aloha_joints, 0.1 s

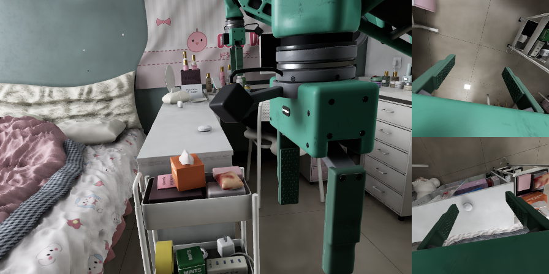R joints 32 -43 93 68 106 164 74, 330 -440 972, 0 0 -100, 0 100 0, 104. L joints 14 -26 60 79 59 -146 44, 400 338 868, 0 0 -100, 0 -100 0, 104. Torso joints 282. Base. Camera 510 581 1033, -5 -96 -28, -100 7 -7
[0.250, -0.457, 1.039, 1.372, 1.025, -2.552, 0.775, 1.00, 0.553, -0.750, 1.620, 1.190, 1.847, 2.860, 1.294, 1.00, 0.282, 0.000, 0.000, 0.000]

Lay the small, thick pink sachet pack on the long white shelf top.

[0.233, -0.457, 1.029, 1.382, 1.026, -2.553, 0.732, 0.73, 0.540, -0.755, 1.608, 1.202, 1.867, 2.838, 1.258, 0.96, 0.282, 0.000, 0.000, 0.000]
